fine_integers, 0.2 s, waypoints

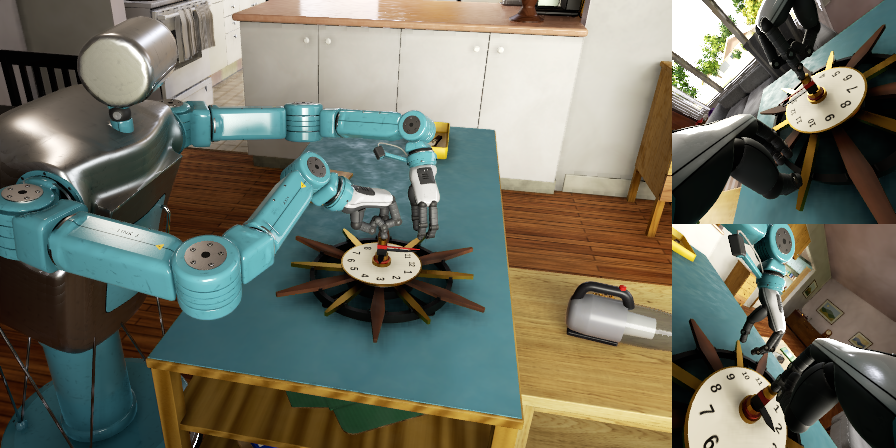R 666 92 111, 28 16 -95, 83 46 32, 0, tips 21 44 81, 21 49 125, 6 43 74. L 731 222 64, 0 0 -100, -41 91 0, 25, tips 16 -27 124, 21 -66 125, 4 -66 125. Base. Camera 772 -893 655, -18 87 -47, 98 21 1
66559,9164,11086,14965,25461,4211,0,2076,4422,8072,2126,4892,12507,616,4342,7443,73084,22198,6399,-6605,30672,41,2463,1563,-2658,12438,2100,-6616,12517,414,-6627,12511,0,0,0

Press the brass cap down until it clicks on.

66162,9054,8566,14989,25706,3606,0,2073,4437,8070,1938,3520,11930,612,4359,7472,73218,22246,6211,-6610,30694,43,2462,1569,-2665,12439,2170,-6655,12517,417,-6633,12508,-4,-2,-2
